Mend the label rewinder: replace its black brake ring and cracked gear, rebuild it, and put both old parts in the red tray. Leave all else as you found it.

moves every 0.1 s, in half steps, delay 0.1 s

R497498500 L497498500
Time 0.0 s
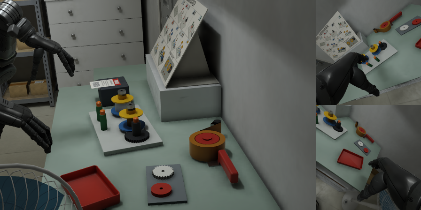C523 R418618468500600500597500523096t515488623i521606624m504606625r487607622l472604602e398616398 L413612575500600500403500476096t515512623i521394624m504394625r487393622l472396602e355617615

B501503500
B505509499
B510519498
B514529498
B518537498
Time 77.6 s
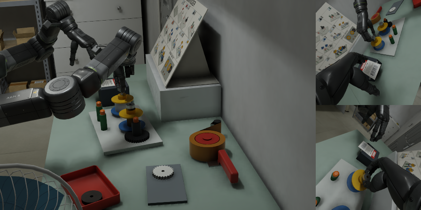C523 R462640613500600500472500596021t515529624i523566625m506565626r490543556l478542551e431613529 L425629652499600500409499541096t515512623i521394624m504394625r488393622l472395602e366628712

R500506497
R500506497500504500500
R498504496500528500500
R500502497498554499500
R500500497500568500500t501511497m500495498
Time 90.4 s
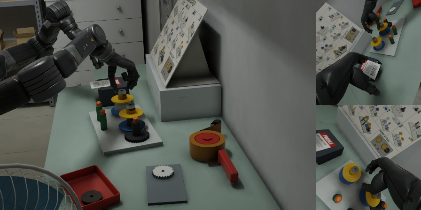C523 R465635601500600501586499551036t515521624i524572625m506572625r490540565l478539559e422593512 L425629652499600500409500541096t515512623i521394624m504394625r488393622l472395602e366628712

R509496459500540500500e489482494
R509498459500540500500e490482497
R509498459498540499500
R512498459497540500500
R511496460498540499500
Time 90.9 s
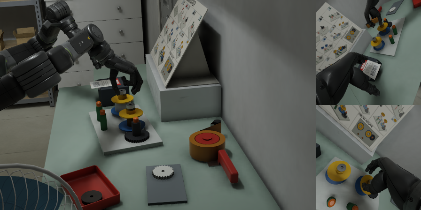C523 R468635591500600500598500518036t515521624i524572625m506572625r490540566l478539559e420589510 L425629652499600500409499541096t515512623i521394624m504394625r488393622l472395602e366628712

R511496460500540500500
R510496462500538500500
R509496466500534500500
R504498478
hold
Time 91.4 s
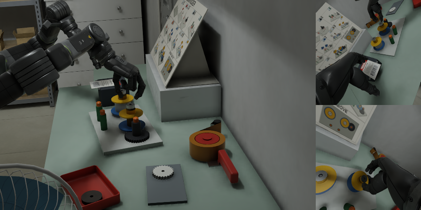C523 R471634582500600500599500484036t515521624i524572625m506572625r490540566l478539559e419587511 L425629652499600500409500541096t515512623i521394624m504394625r488393622l472395602e366628712

hold
hold
R497514500500502500500e502500507
R497530500e505506504
R498536499500500500500e506510502
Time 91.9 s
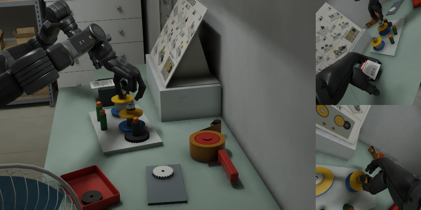C523 R472635581500600500598500481036t515521624i524572625m506572625r490540566l478539559e419587511 L425629652499600500409500541096t515512623i521394624m504394625r488393622l472395602e366628712

R500530497t500502500i500498500m500498500
R500520497t500505500i500496500m500496500
R497510498i500496500m500496500
R497504498t500504500i500496500m500496500
Rt500504500i500496500m500496500
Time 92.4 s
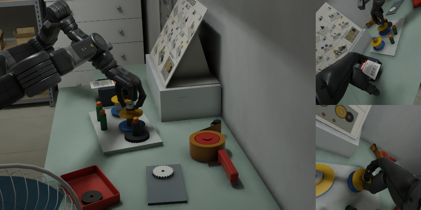C523 R472642581500600500598500481029t515524624i524569625m506569625r490540566l478539559e420589511 L425629652499600500409499541096t515512623i521394624m504394625r488393622l472395602e366628712

Ri500496500m500496500
R498498499t500504500i500501500m500496500
Rt500499500i500501500m500495500
R498498499500494500500t501504499i500497499m500498499
R498498499500466500500t501515496i499491498m500494497r500500498l501500498
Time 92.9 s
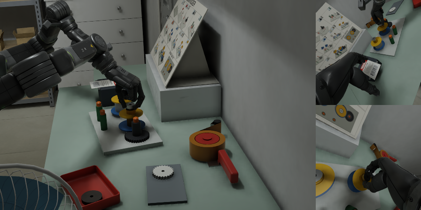C523 R472642581500600500598500481024t515527624i524567625m506564626r490540566l478539559e420589510 L425629652499600500409500541096t515512623i521394624m504394625r488393622l472395602e366628712

R497498500500436500500t502517495i499491498m500494497r500500497
R497498498500418500500t501514496i499493498l501501497e492532435
R498498499502414501500t499516495i499492498m500493497r500500497
R497498500502414501500t496518494i499490497m500491496r500500497l501500498
R498498499500414500500t495520493i498489497m500490496l500500498
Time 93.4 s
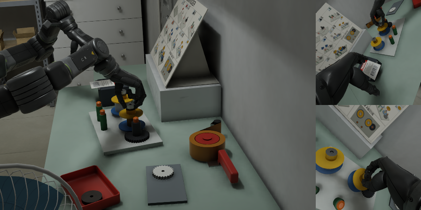C523 R472643581500600499592501539019t521530624i524565625m506564624r491540562l479540556e419595499 L425629652499600500409500541096t515512623i521394624m504394625r488393622l472395602e366627712

R498496499501414498500t493523492i498488497m500489496r500500497l500500498e507542475
R497496498503412500500t491525490i498486495m500489495l500500498
R497496498502412501500t489525490r499500497l500501498
R498498499500418500500r499501498l500501498
R501498498501446498500i499488496m500486494
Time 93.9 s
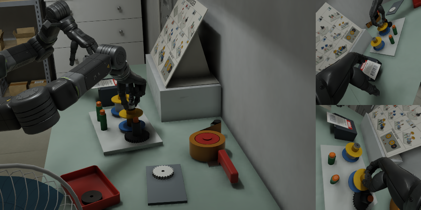C523 R471642581499600499541501591018t516530624i523563625m506565625r490540558l479540553e421606494 L425629652499600500409500541096t515512623i521394624m504394625r488393622l472395602e366628712

R502498497501478498500
Rt499526490i499491497r500501499l500501499
hold
hold
R503498500t499514496i499496499m500492497
R505498504t499500500i500499500m500499500r500500501l500499501
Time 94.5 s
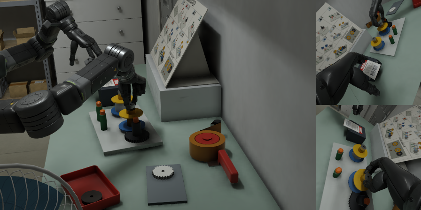C523 R471642581500600500525500597018t514530624i524562624m506565625r490541557l478542551e423610496 L425629652499600500409500541096t515512623i521394624m504394625r488393622l472395602e366628712

R505498507t500499500i500501500m500501500e503492510
R504500508t500500499i500502500m500502500
R504500508t499501499i500503500m500503500
R505500509t498501499i500504500m500504500
R520500510498506499500t498497499i500508500m500508500r500500502l501500502
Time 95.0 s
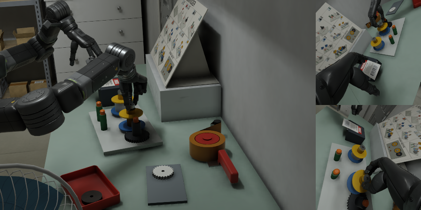C523 R472642583500600500526500597028t516522624i525564624m506567625r490541558l478541552e423609497 L425629652499600500409499541096t515512623i521394624m504394625r488393622l472395602e366628712

R533500513498512499500t498498500i500508501r500500504l500500503
R534500524498516499500i499506501r500499503l500499503
R523498536500516500500t499504500i499503501r500500502
R502498540500516500500r500500502l500500502
R483496535498516499500t503505499i500501500r500500502l501500502
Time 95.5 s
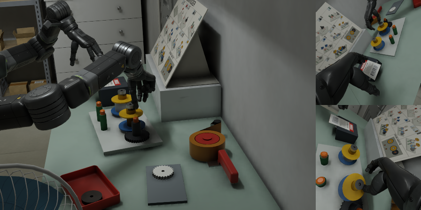C523 R479643588500600501535500594043t511516624i524573626m506574625r490541561l478540556e426608504 L425629652499600500409499541096t515512623i521394624m504394625r488393622l472395602e366628712

R466496521498516499500t504505500r500500502e492478497
R456498504498516499500t507503500r500500502l500500502
R462500478497518500500t507499501r500500502l500500502
R475502460499518502500t506496501r500500502
R497500455500516500500t502496501
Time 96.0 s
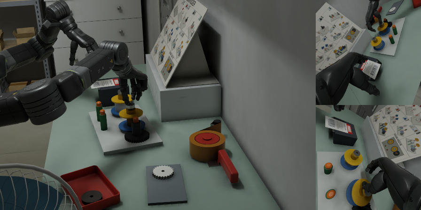C523 R472642590500600500548500588034t517525624i524574625m506574625r490541565l478540559e424604502 L424629652500600500409500541096t515512623i521394624m504394625r488393622l472395602e366628713

R515500456500516500500t499494501r500499501l501499501
R532498469498516499500t497495500
R541498484498516499500t493496500
R543498506500514500500t492501500
R536498526500514500500t493505500e513486541
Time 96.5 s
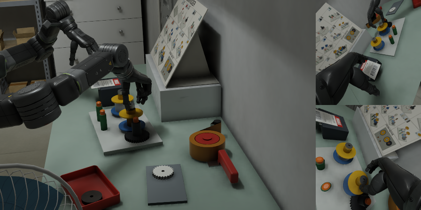C523 R477642583500600500559500581046t518513625i524574625m506574625r490540566l479539560e422604497 L425629652499600500409500541096t515512623i521394624m504394625r488393622l472395602e366628712

R516498538500516500500t496508499e512484543
R496496540498516499500t500509499e505480532
R474496530500516497500t502506499
R460498515501516498500t506503500
R458498492500516500500t507499501
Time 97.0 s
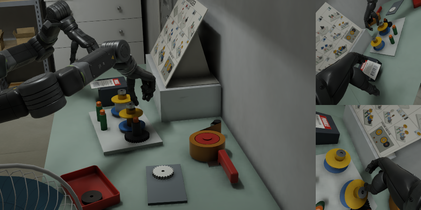C523 R479642590500600500569500572033t509526623i524574625m506574625r490540566l479539560e423601504 L425629652499600500409499541096t515512623i521394624m504394625r488393622l472395602e366628712

R463500473499516502500t507494502
R479500458499516502500t504491502
R500502452498516499500t500489502
R522500456498516499500t497490501
R538500468500516500500t494493500
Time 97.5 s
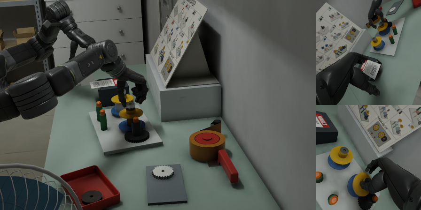C523 R474642584500600500578500562039t522519625i524574625m506574625r490540566l479539560e420599498 L424629652500600500409500541096t515512623i521394624m504394625r488393622l472395602e366628712

R545500492500516500500t493498500
R540500514500514500500t493503500e511492534
R525498530498514499500t496506500
R506494538498516499500t500507500
R486494534498516499500t503509499
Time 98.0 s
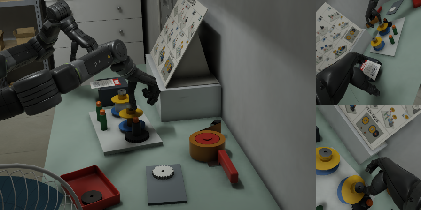C523 R483642584500600500586501552046t508513624i524574625m506574625r490540566l479539560e421598502 L425629652499600500409499541096t515512623i521394624m504394625r488393622l472395602e366628712

R469496527501516498500t508507500
R455498508501516498500t510502500
R453500489500516500500t510495501
R465502467499516502500t506490502
R483500454500516500500t501488502
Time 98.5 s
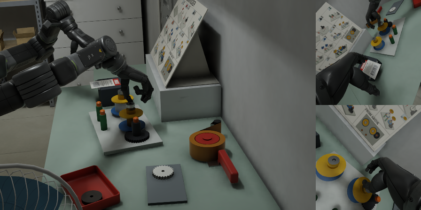C523 R475641587500600500592500540031t519528623i524574625m506574625r490540566l479539560e421594505 L424629652499600500409500541096t515512623i521394624m504394625r488393622l472395602e366628712

R507500452500516500500t498490501
R527498460500516500500t496494500e497496495
R540498478497516500500t494498500
R542498498498516499500t493504500
R535498517498514499500t495508500
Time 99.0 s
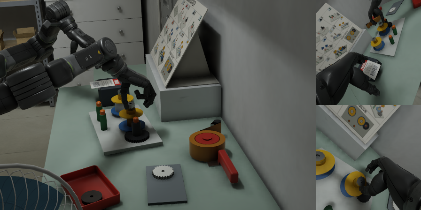C523 R479642579500600500596500527050t516509625i524574625m506574625r490540566l479539560e419593501 L425629652500600500409500541096t515512623i521394624m504394625r488393622l472395602e366627712

R521498532501514498500t499511500
R499496537501516498500t503511500
R477498535500516500500t507509500
R458498521498516499500t509503500
R452500503498516499500t509496501
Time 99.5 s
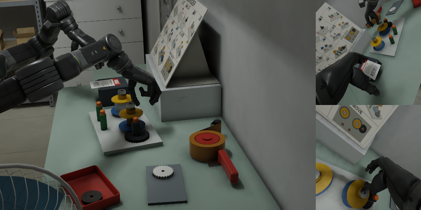C523 R482641585500600500599500514030t511529623i524574625m506574625r490540566l479539560e421592510 L425629652499600500409499541096t515512623i521394624m504394625r488393622l472395602e366627712

R458500479500516500500t506491502e487484484
R470500461500516500500t501488502
R493498451500516500500t497489501
R513498451500516500500t493491501
R531500463499516502500t492496500
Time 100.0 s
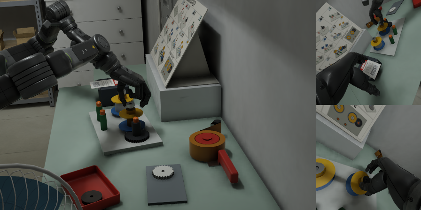C523 R475641580500600500600500501043t522516625i524574625m506574625r490540566l479539560e419589506 L424629652500600500409500541096t515512623i521394624m504394625r488393622l472395602e366628712

R542500482499516502500t492503500
R539500505498516499500t495507499
R531498522498516499500t499510499
R510498533498514499500t504510500
R488498539501516498500t507508500e506488548
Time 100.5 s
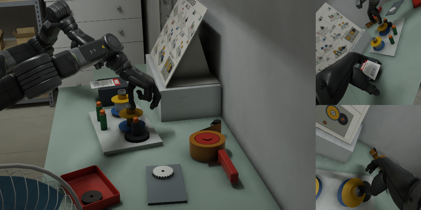C523 R484641578500600499599500487041t507518623i524574625m506574625r490540566l479539560e421590510 L425629652499600500409499541096t515512623i521394624m504394625r488393622l472395602e366628712

R467498530501516498500t509503501e497480533
R454500517500516500500t509496501e495484516
R451500494498516499500t506490502e494490498
R457500474498516499500t501487502e491490485
R478498457500516500500t497488501
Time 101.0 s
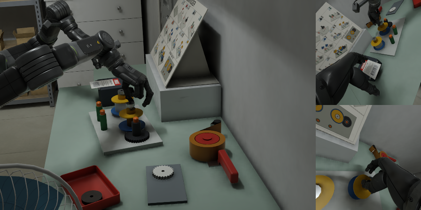C523 R476641583501600500597499474033t521525624i524574625m506574625r490540566l479539560e420587516 L425629652499600500409500541096t515512623i521394624m504394625r488393622l472395602e365627712

R495498455500514500500t495493501
R493500487t495498500
R480500522499504502500t496501500
R479498530t498503500
R489498514t499504500
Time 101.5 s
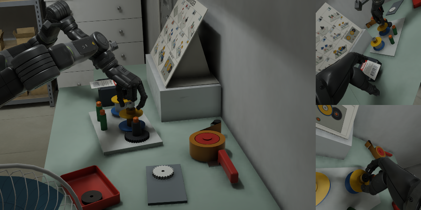C523 R472641580500600500594500467044t515515625i524574625m506574625r490540566l479539560e419586514 L425629652499600500409499541096t515512623i521394624m504394625r488393622l472395602e366628712

Rt500504500
hold
hold
hold
Rt500504500i500497500m500498501
R498496499t500506500i500495500m500496501
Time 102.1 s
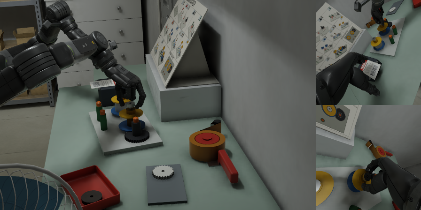C523 R472641581500600500594500466039t515519625i524574625m506574625r490540566l479539560e419586515 L425629652499600500409500541096t515512623i521394624m504394625r488393622l472395602e366628712

Ri500495500m500495500
Rt500506500i500495500m500494500
Rt500505500i500495500m500494500
Rt500506500i500495500m500495500
Rt500501500i500495500m500494500
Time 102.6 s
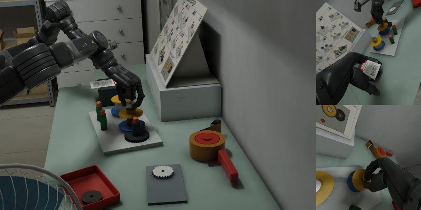C523 R472641581500600500594500466024t515527625i524566626m506567626r490540566l479539560e419585516 L425629652499600500409500541096t515512623i521394624m504394625r488393622l472395602e366628712

Rt500504499i500498499m500498499
Rt501510497i499496499m500496498r500500498l500500498
Rt502516495i499495498m500495497r500500497
Rt502516495i499494498m499493497r500500497l501500497
Rt501515496i499492498m499492497r500500497
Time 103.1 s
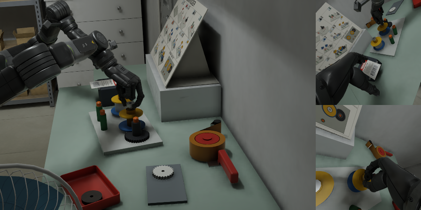C523 R472641581500600499594500466021t515529624i524565625m507565625r490540564l479539558e419585516 L425629652499600500409499541096t515512623i521394624m504394625r488393622l472395602e366628712

Rr500500497l501501497
Rr500500497
Rr500500497l500500498
Ri499493498r500500497l500500498
R498496496500492500500
R498498496500456500500r500501498l500501498e495508461
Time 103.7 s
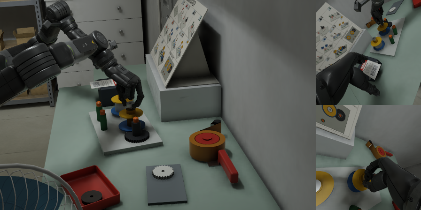C523 R472641581500600499594500466020t515529624i524564625m506565625r490540559l479539554e419585516 L425629652499600500409500541096t515512623i521394624m504394625r488393622l472395602e366628712

R498498496500418500500
R498498496503394500500
R498498496503390500500r499501499l500501499e493548418
R500498497503392500500
R498496499500398500500
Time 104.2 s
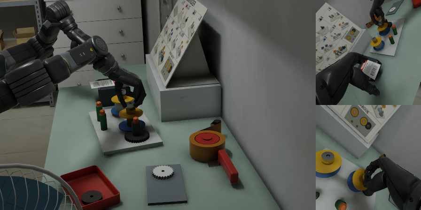C523 R472641581500600499595501531020t515529624i524564625m506565625r490541557l479541552e418592500 L425629652499600500409500541096t515512623i521394624m504394625r488393622l472395602e366628712

R498496499501402498500r500501499l500501499
R498496499503402500500e527584495
R500498497502400501500
R500500497502398501500
R497496500501410498500
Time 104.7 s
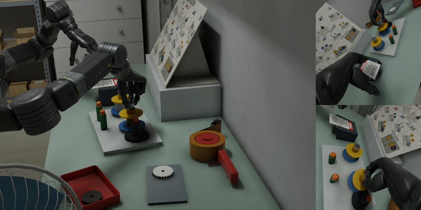C523 R472641581500600499537501593020t515529624i524564625m506565625r490542556l478542551e422609495 L425629652499600500409499541096t515512623i521394624m504394625r488393622l472395602e366628712

R497492500501444498500
R498488499500480500500
R498486499
R498488499
hold
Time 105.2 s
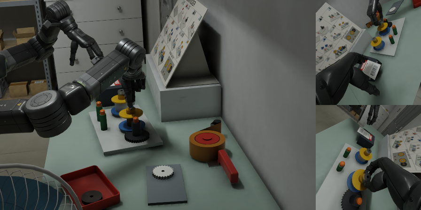C523 R472640581500600500496500600020t515529624i524564625m506565625r490542556l478542551e426613502 L425629652499600500409500541096t515512623i521394624m504394625r488393622l472395602e366628712

R498496499
hold
hold
R498488499
R501480498500502500500
R520478500500508500500
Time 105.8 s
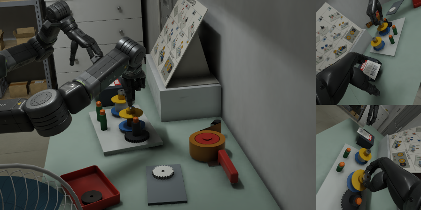C523 R472639581500600500496500600020t515529624i524564625m506565625r490542556l478542551e426612503 L425629652499600500409499541096t515512623i521394624m504394625r488393622l472395602e366628712

R544486502500518500500
R570500504500526500500
R585516506500530500500
R583538507500532500500
R575558505500534497500e513518538
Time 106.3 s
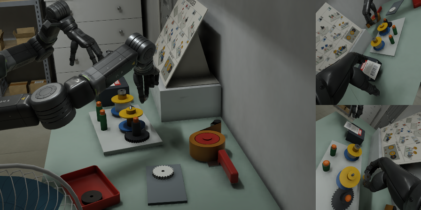C523 R485637582499600500512500599020t515529624i524564625m506565625r490542556l478542551e428611511 L425629652499600500409499541096t515512623i521394624m504394625r488393622l472395602e366628712

R566572503500534497500e509524527
R560576501500534497500e510530526
R550572501500530497500e508532522
R537564501501524498500e506528518
R520546500501514498500
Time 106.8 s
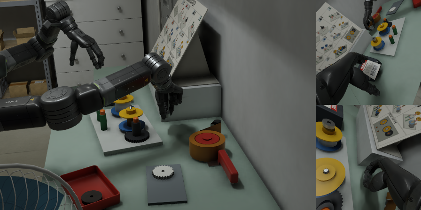C523 R502654583500600499539501592020t515529624i524564625m506565625r490542556l478542551e431617519 L425630652499600500409499541096t515512623i521394624m504394625r488393622l472395602e366628712

R504534498
R498526499
R497522498
R498512499
R497506498t500511497i499494498m500495498r500501500
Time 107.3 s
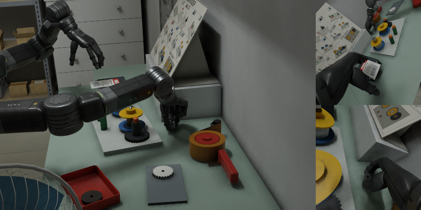C523 R505664584500600500545500589020t515529624i524564625m506565625r490542556l478542551e431621519 L425629652499600500409500541096t515512623i521394624m504394625r488393622l472395602e366628712

Rt500504499i500498499m500498499
R497496498t500499500i500501500m500501500r500499500
R498494499i500502500m500501500r500499500
R498490499t500498500i500502500m500502500
R497476500t500498500i500502500m500502500
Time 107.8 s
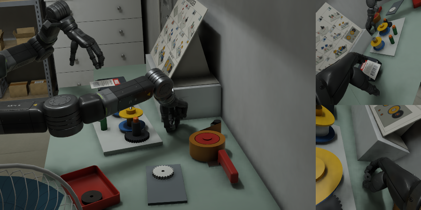C523 R505665583500600500545500589024t515527625i524565625m506566625r490542556l478542551e431622519 L425629652499600500409499541096t515512623i521394624m504394625r488393622l472395602e366628712

R496460499500502500500t500494500i500505500m500505500r500500501l500499501
R491452498500508500500t501492500i500508500m500507500r500499504
R482452496500516500500l501498505
R470450497500520500500t500497500r500499507l501499503
R458440495500522500500i499501500l501499506
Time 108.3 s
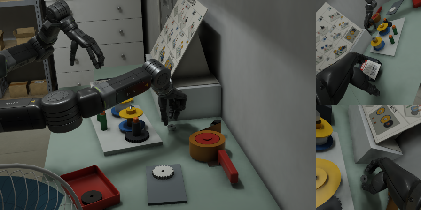C523 R503656583500600500550500587039t515520625i524573625m506574625r490541559l478541553e430618517 L425629652499600500409499541096t515512623i521394624m504394625r488393622l472395602e366628712

R447432494500526500500r500500504l500499504e480448454
R438426495500528500500r500500502l500499504e475438455
R440434496500526500500r500500502e476448463
R447448496500522500500
R458468495500520500500
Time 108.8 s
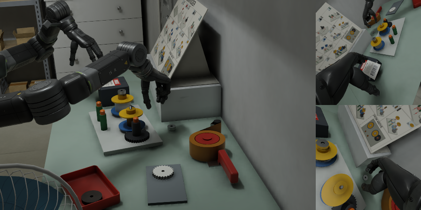C523 R490640583501600500567500574040t515519625i523574625m506575625r490540565l478539559e425605505 L424629652499600500409499541096t515512623i521394624m504394625r488393622l472395602e366628712

R462482496500518500500
R452492496499518502500
R438494495499518502500
R438496495500518500500
R448496495500516500500e483484479
